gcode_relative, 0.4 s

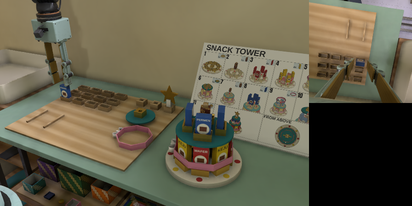R 641 314 112, 0 0 -100, 0 100 0, 54. Camera -140 -580 551, 77 45 -45, 49 -87 -4

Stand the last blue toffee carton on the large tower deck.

G91 G1 X-0.4 Y-0.1 Z-30.0 A0.0 B0.0 C0.0 S43.1
